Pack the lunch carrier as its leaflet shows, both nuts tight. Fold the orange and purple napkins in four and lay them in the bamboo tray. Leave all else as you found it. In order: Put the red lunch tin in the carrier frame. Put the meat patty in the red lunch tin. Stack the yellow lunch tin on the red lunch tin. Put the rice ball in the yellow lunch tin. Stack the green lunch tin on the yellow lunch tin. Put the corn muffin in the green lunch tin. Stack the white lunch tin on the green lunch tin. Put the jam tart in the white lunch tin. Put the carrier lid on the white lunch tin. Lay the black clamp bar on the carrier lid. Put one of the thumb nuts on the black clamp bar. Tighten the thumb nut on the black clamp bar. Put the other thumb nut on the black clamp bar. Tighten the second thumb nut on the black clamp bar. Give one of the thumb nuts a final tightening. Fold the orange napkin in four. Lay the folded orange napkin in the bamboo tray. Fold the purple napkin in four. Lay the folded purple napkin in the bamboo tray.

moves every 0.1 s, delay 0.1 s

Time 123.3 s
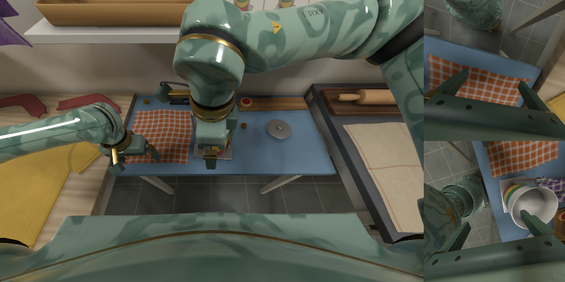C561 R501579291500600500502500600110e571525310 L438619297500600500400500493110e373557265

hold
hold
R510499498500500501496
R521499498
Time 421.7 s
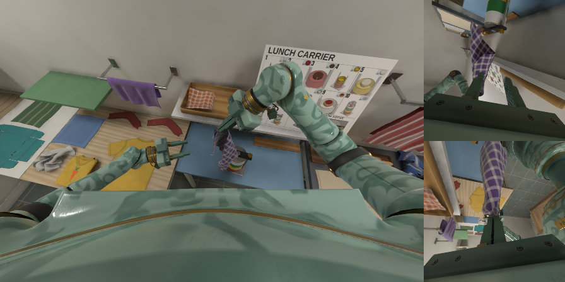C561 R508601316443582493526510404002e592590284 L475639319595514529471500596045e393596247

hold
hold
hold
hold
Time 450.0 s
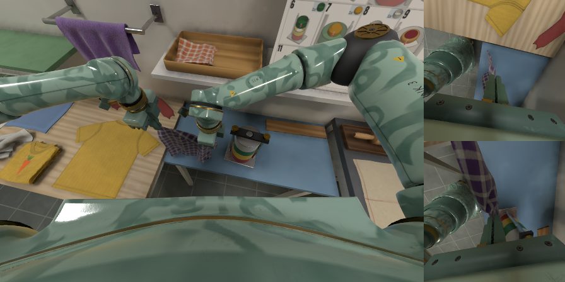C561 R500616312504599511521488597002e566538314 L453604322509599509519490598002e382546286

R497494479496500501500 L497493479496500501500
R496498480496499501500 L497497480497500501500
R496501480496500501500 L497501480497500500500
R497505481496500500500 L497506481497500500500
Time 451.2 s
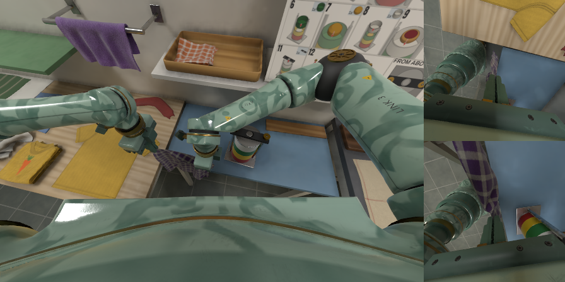C561 R498627295503600501521498598002e562548313 L450615305507600499519500598002e379551280

R500522500500500499500e496517497 L501522500
R500521500501500499500e496517496 L500522499
R500521499501500499500 L500521499
R500521499501500499500 L500521500501500500500
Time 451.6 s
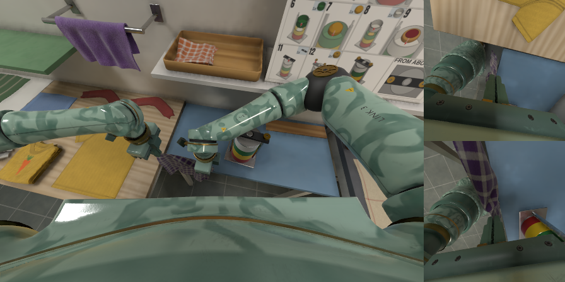C561 R497637295505600502521497598002e560555312 L450625305507600499519499598002e380556279

R500521500 L500521500
R500517500 L500516500
R500511500500500499500 L500511500
R501506500 L501505499
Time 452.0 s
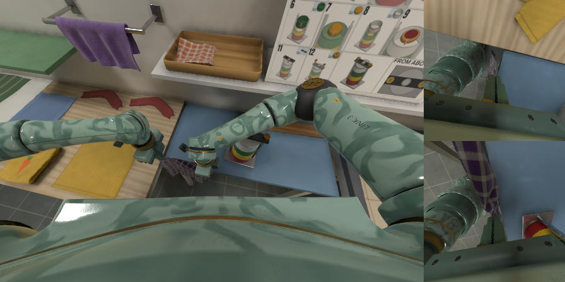C561 R497646295506600503521496598002e558560310 L450634305507600500519498598002e381561279

hold
hold
hold
hold
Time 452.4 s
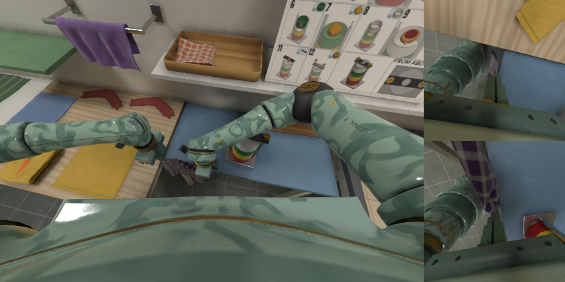C561 R498647295507600503521496598002e557561310 L450636305507600500519498598002e381562279

hold
L500500500
hold
hold
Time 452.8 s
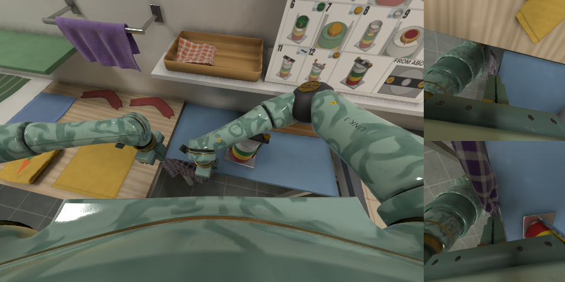C561 R498647296507600503521496598002e557561310 L450636305507600500519498598002e381562279

hold
hold
hold
R500501502 L500501503
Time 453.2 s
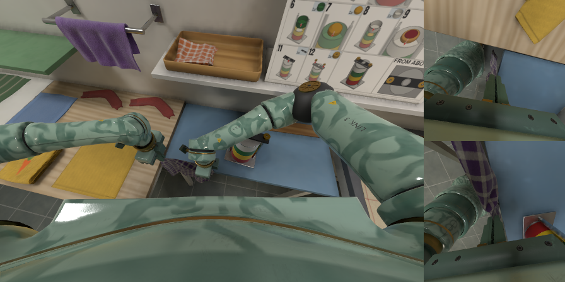C561 R498647296507600503521496598002e557561310 L450636305507600500519498598002e381562279

R501503505 L501504506501500500500
R502506509501500499500 L502507509502500499500
R502508511 L502508511
R502508512501500499500 L502508512502500499500
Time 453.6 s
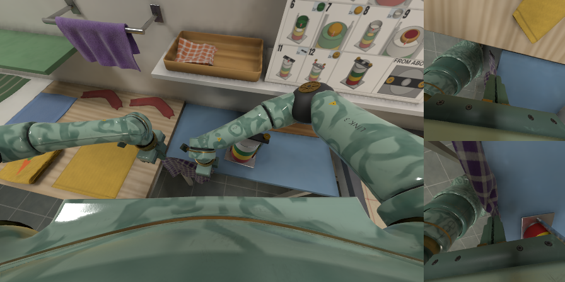C561 R498649298507600503521495598002e557562309 L451638308508600502519497598002e382563279

R502507513501500498500 L502508512
R502506513501500498500 L503508512502500500500
R502505513502500499500 L502507513502500500500
R503504513502500499500 L502505513503500499500
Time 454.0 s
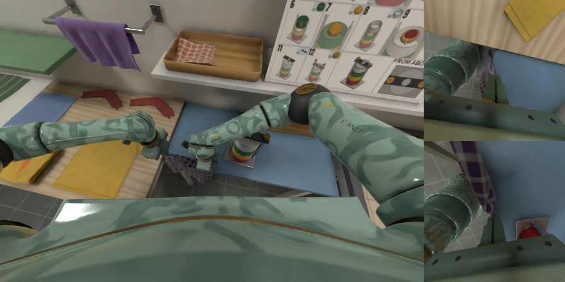C561 R499652304510599505521493598002e556563309 L452642313508600504519494598002e385565281

R503503514502500498500 L503504514503500499500
R502502514502500498500 L503503514503501499500
R502501514502500498500 L502501514503501498500
R503501514503500498500 L502500514503500498500
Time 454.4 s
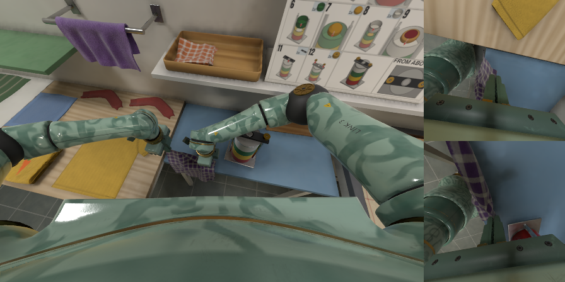C561 R500654310512599507521490597002e555562309 L453644319510599508520490598002e387567282

R503500514503500498500 L503500514503500499500
R503499514502499498500 L503500514503500499500
R503499514502500498500 L502500515503500499500
R502499514502500498500 L502499514504500499500
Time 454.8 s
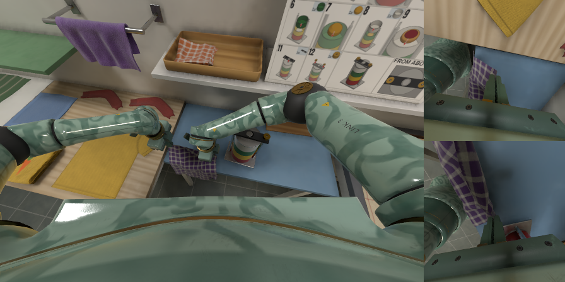C561 R501654316515598511520486597002e554562309 L454644326512599512520486597002e388567283

R502499514503500498500 L503498514504501499500
R503498513503500498500 L503498514503501499500
R503498514503500498500 L503498514503500499500
R503498513503500498500 L503498513503500499500
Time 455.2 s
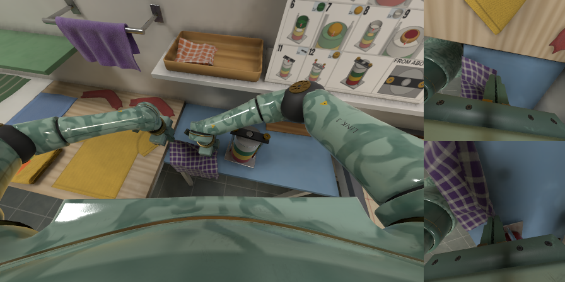C561 R502654323518597515520482596002e552561309 L455644333514598517520481596002e390568285

R502497513503500498500 L502498513504500499500
R502497513 L502497513504500499500
R503497512502499499500 L502496513503499499500
R503496513503500499500 L503496513503499500500e504497506
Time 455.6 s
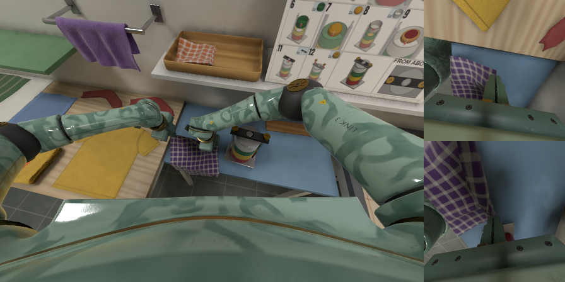C561 R503653329521596518519478596002e551560310 L456643338515596522520475595002e391568286

R503496513504500498500 L503496513504500500500
R502496513503500498500 L502496513504500499500
R502496513503500498500 L502496512503500499500
R502496512503500499500 L503496513503500499500
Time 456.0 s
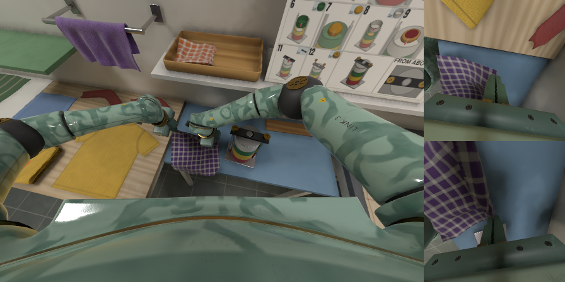C561 R504652335523595522518473595002e550558310 L457641344516595527519471594002e393567288

R503496512503499499500 L503496514504500499500
R503497513503499498500 L503496513504500500500
R502497512503500498500 L502496512503500500500
R502497509 L502497510503500499500
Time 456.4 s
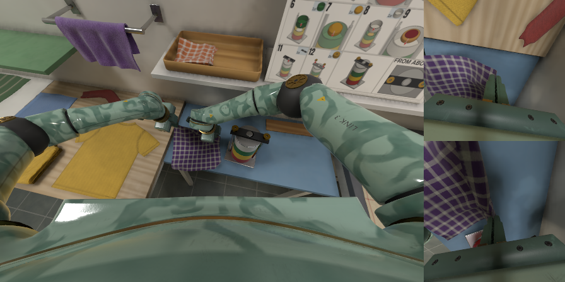C561 R505650341525593527517469594002e549557310 L458640350516594531519466592002e395568289

R502497507502500500500 L502498507
hold
hold
hold
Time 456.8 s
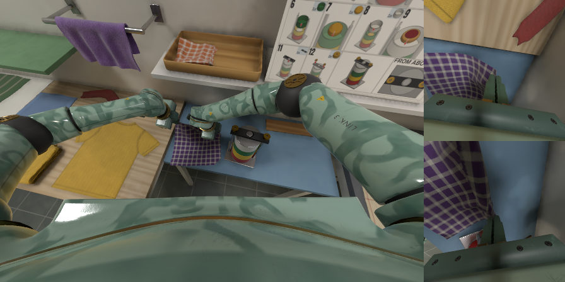C561 R506649344526592529517466593002e548557310 L459639354517593534518463591002e396568290

hold
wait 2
R500499497499500500500 L499500496499499500500
R500499494497499500500 L499500492498499500500
R500499490496499500500 L500501487497499501500
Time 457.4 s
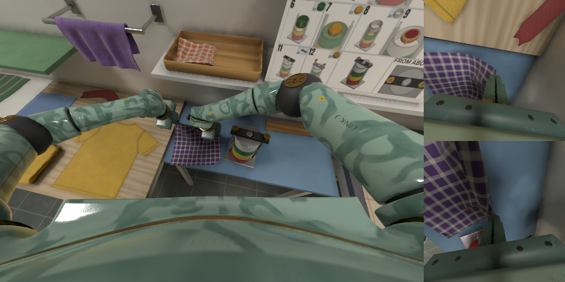C561 R506649343526593528517467593002e548557310 L458639353517593533517464592002e396568290

R500499488495499501500 L499501484496499501500
R500499487494499501500 L499501483495499500500
R500499486494499501500 L499502483495499500500
R500499486494498501500 L499502483495499500500
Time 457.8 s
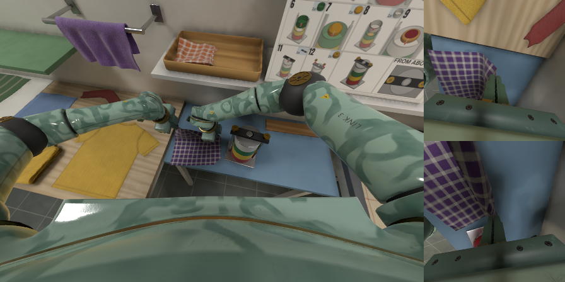C561 R506649338524595521515475596002e550556311 L458640346516595527516470594002e394567289

R500499487495498501500 L499501483495499500500
R499499487495499501500 L499501483495499500500
R500499486494499501500 L499502483495499501500
R500500487494499501500 L500502483495499500500
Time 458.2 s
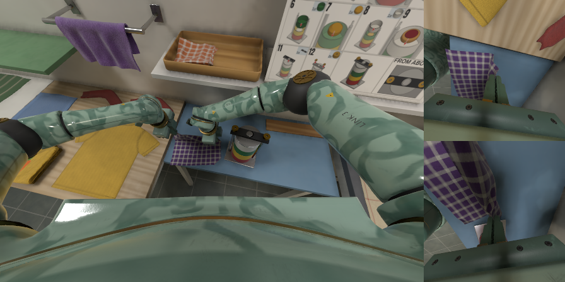C561 R506649332522597513513483598002e552556311 L458641338515597520515477596002e392567287

R500501488494499501500 L499503484495499500500
R500501488493498500500 L499504485495499501500
R500501488493498501500 L499504486496499501500
R500501488493498501500 L499505486496498501500
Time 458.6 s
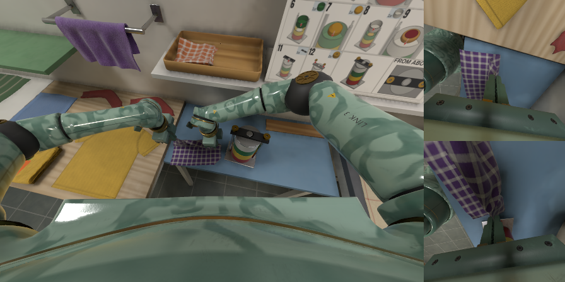C561 R506649327521598504511493599002e554556311 L457642332514598514513485598002e391567286

R500501488494498501500 L500505486495498501500
R500501488494498501500 L500505486495498501500
R500501488493498501500 L499505487495498501500
R500501488493498500500 L499506487496499501500
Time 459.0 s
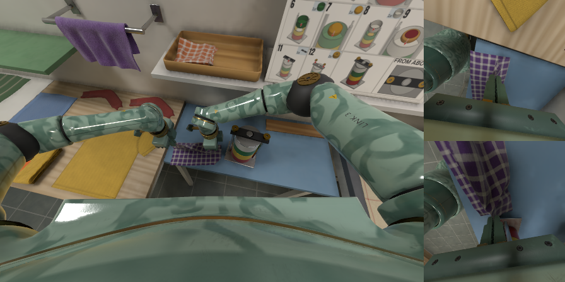C561 R506650321520598495508503600002e555557311 L457645326513599507510492599002e391568286

R500502489494498500500 L499506487496498501500
R500503490495499501500 L499505489497498501500
R500503491496499501500 L500505491498499500500
R500503492496499500500 L500505492498499500500
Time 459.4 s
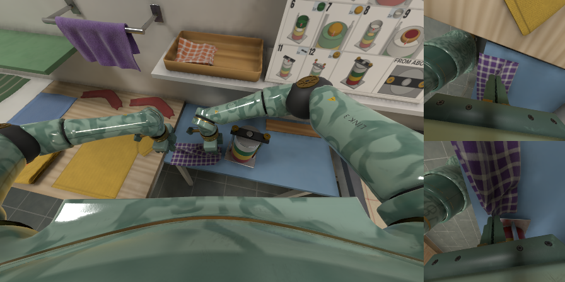C561 R506651317519597487506512599002e555559310 L457647321511599502508497600002e391569285

R500503493497499500500 L499505493
R500503494498499500500 L499505493499499501500
R501503494498499500500 L500506493
R501504494498499500500 L500506493499499500500
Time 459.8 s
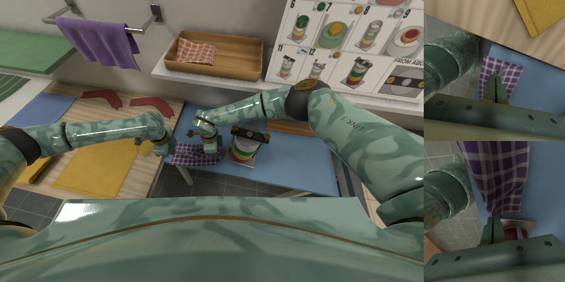C561 R506652314520597483504516599002e555560310 L457650318511599501507499600002e391570284

R500504494498499501500 L499505493499499500500
R499503495498499501500 L499504494
R500502497498499500500 L500503496
hold
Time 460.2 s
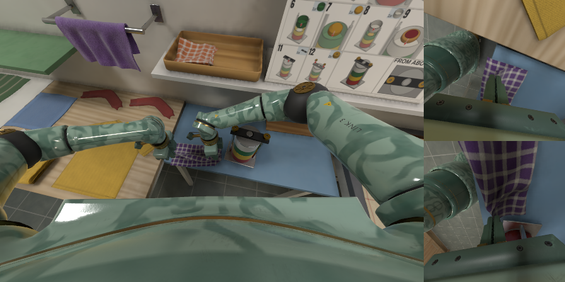C561 R506654312519596481503519598002e555562309 L456652315510599500506500600002e391571283

L500500499
hold
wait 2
R500497502502500500500 L501497502
R500494505505501500500 L501495504
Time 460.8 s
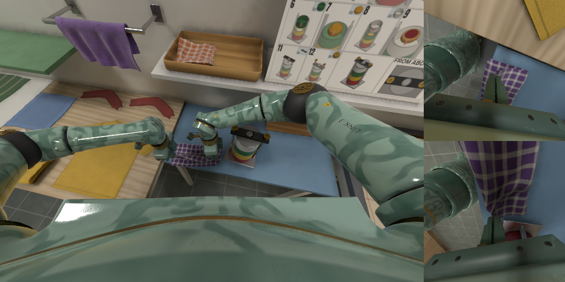C561 R506654312519596481502519598002e555562309 L456652315510599500506500600002e391571283

R501490508507501499500 L501493507
R501488510508501499500 L501491508501500500500
R501487510509501499500 L501490509502500499500
R501487511509501499500 L501490510
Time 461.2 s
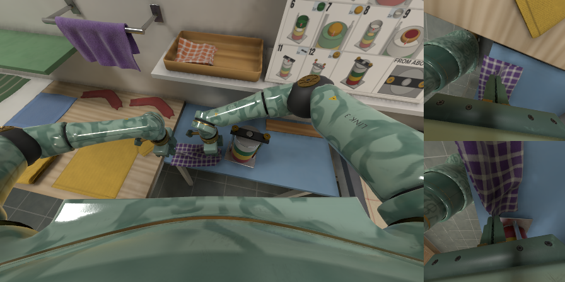C561 R506650316520598491504508600002e555558311 L457649318511599501506499600002e391570284

R501489512508502499500 L501491510501501499500
R500490514507502499500 L501492511501501499500
R500492515507502499500 L501493512502501499500
R501494515506502499500 L501494512502501499500
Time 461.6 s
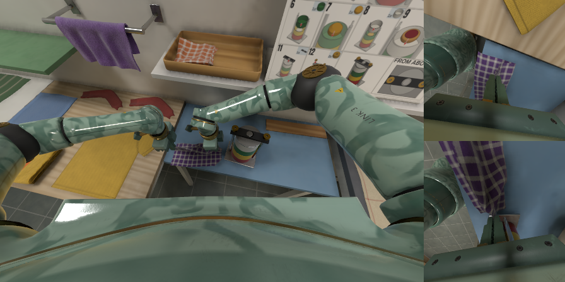C561 R506645322521598502507496600002e555553312 L457645323512599503507497600002e391568285

R501496516505502499500 L502495512502501499500
R501497516505502499500 L502496513502501499500
R501500515504501499500 L501497512503501499500
R500503513503501499500 L501498511503501499500
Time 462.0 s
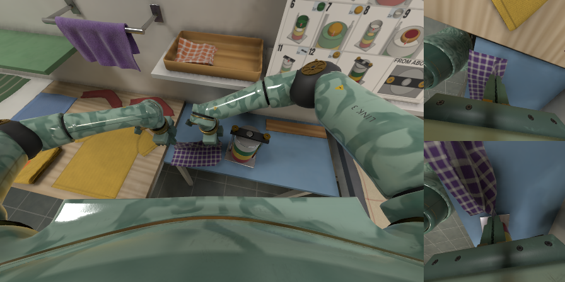C561 R506644329523597509510488599002e554551312 L458643329514599505509493599002e392568287

R500506511503501499500 L501500511503501499500
R501507511 L501500512503501499500
R501507511502500500500 L501501509
R501507511503501499500 L501502505
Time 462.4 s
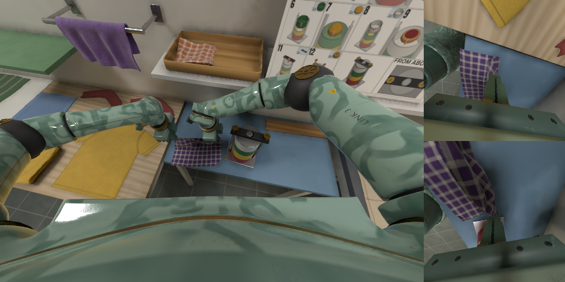C561 R507646334524596512511485598002e552553312 L458643334515598509510489599002e393568288

R501507511503501499500 L501503498499500501500
R500507510 L500503493497499501500
R500508505500500500500 L499502490496499501500
R500508500497499500500 L499502489497499501500
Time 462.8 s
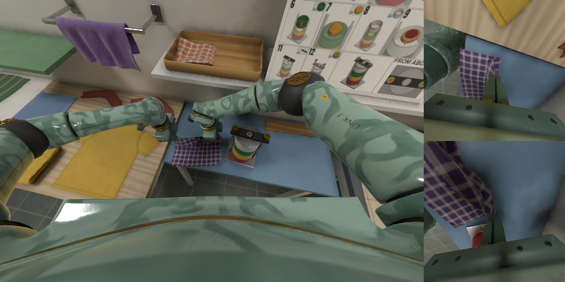C561 R507650339525596514511482598002e550556310 L458645333514599507509492599002e394568288

R500506494495498501500 L499503490497499501500
R500503489493497502500 L500503491497499501500
R500502487492497502500 L500503491498499501500
R500503487491498502500 L500503492498499501500
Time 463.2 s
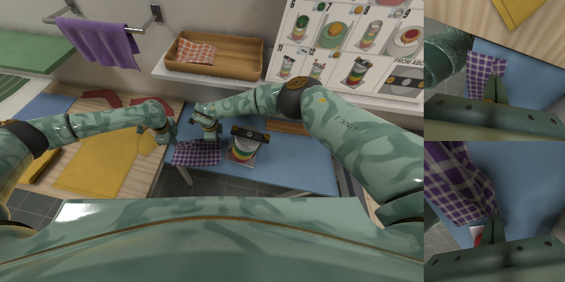C561 R507652336524597508509489599002e550558310 L458646329513599503508496600002e394569288

R500503488490498502500 L500502492498499501500
R500503489489498502500 L500502493498499501500
R500503488489498502500 L499503493498499501500
R500503489490498502500 L500503493499499501500
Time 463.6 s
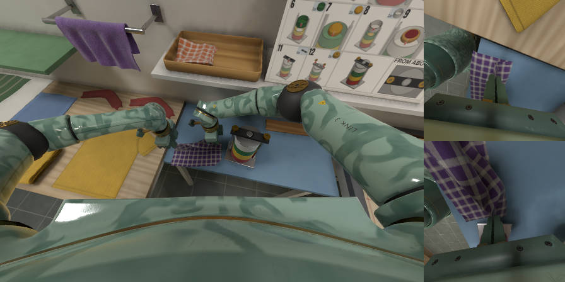C561 R507654330521598492505507600002e550560309 L458648325511599500507499600002e394569287

R500502492492498502500 L500503494499499501500
R500501493494499501500 L500502495
R500501496496500500500
hold
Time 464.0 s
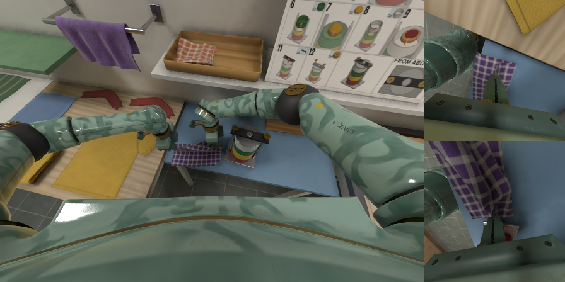C561 R507655327519596482503518598002e550562309 L458649323510599499506500600002e394570287

hold
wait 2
R500500500 L500500500
R500502500 L500501499
R500504500500499500500 L500503499
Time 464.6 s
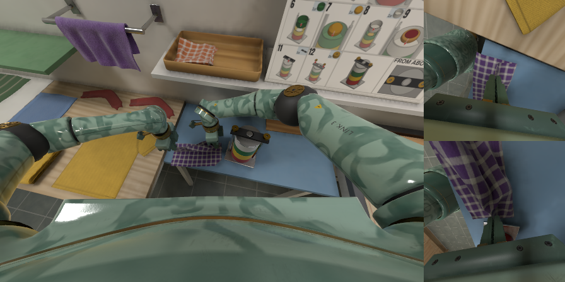C561 R507655327519596481503519598002e550563308 L458649323510599499506500600002e394570287

R500505500 L500503499
R500505500 L501503499
R500504501 L501504499
R500504502 L500504500
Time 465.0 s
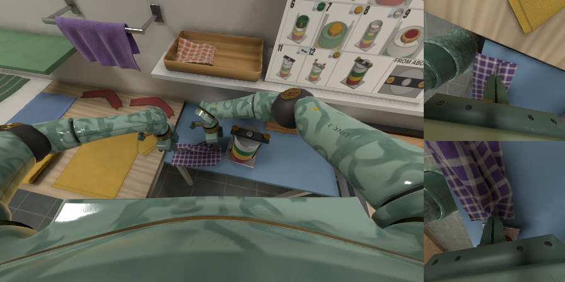C561 R507657327519596481502519598002e548564307 L458650323511599499506500600002e394571287

R501504503 L500503500
R501504503 L500503500
R500503504 L500503500
R500503503 L501503500
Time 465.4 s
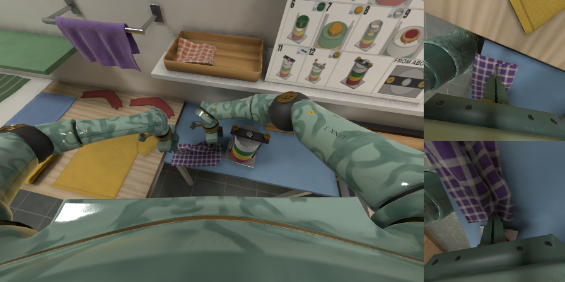C561 R507659329519596481502519598002e547566307 L458652323510599499506500600002e395572287

R500504503 L501503500
R500504503 L500503500
R500504502 L500503499
R500504502 L501504499
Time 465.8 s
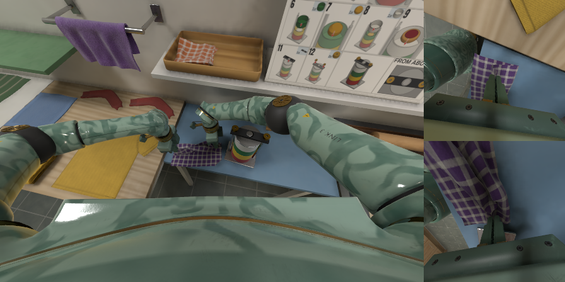C561 R507661330519596481502519598002e545567305 L458654323510599499506500600002e395572287

R500504502 L501504499
R500503502
R501503501 L500501500
hold
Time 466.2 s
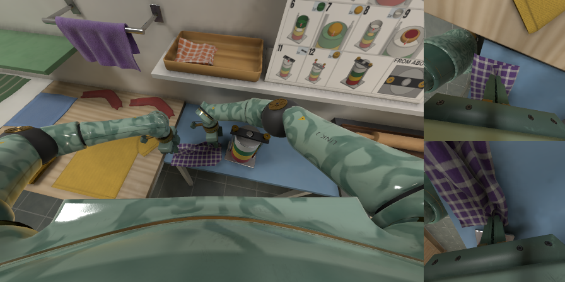C561 R507663332519596481502519598002e543569304 L458655323510599499506500600002e396573287

hold
hold
R501502499501500500500 L500500499
R501502498 L500501497
R501502496501500501500 L500501495
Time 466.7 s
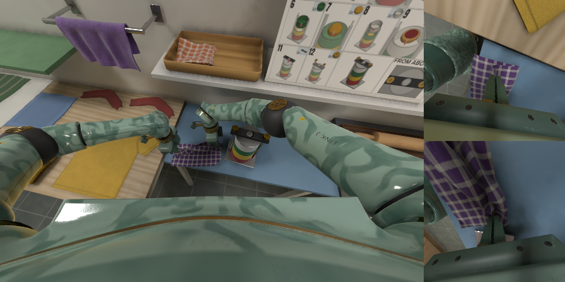C561 R507663332519596482502518598002e543569304 L458656323510599499506500600002e396573287

R501502495 L499501494
R501502495501500501500 L500502494
R500503495 L500502494
R500501495501500500500 L499501494
